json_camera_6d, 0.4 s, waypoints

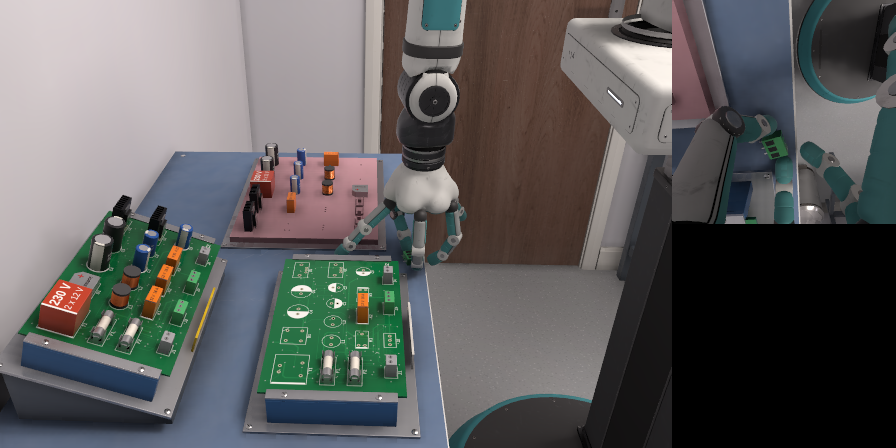R 123 43 938, 1 86 51, 49 44 -76, 34, tips 0 -25 147, 112 -37 129, 15 20 147, -14 20 147, -112 -36 129. Base. Camera 516, -1 -86 -51
{"arm": {"position": [0.123, 0.043, 0.938], "rotation": [0.874, -0.254, 0.413, 0.485, 0.440, -0.756], "gripper": 0.034, "thumb": [0.000, -0.025, 0.147], "index": [0.112, -0.037, 0.129], "middle": [0.015, 0.020, 0.147], "ring": [-0.014, 0.020, 0.147], "little": [-0.112, -0.036, 0.129]}, "base": [0.000, 0.000, 0.000]}

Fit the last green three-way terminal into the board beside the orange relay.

{"arm": {"position": [0.123, 0.043, 0.938], "rotation": [0.874, -0.254, 0.413, 0.485, 0.440, -0.756], "gripper": 0.019, "thumb": [0.000, -0.018, 0.147], "index": [0.113, -0.037, 0.129], "middle": [0.010, 0.015, 0.147], "ring": [-0.010, 0.015, 0.147], "little": [-0.112, -0.036, 0.129]}, "base": [0.000, 0.000, 0.000]}
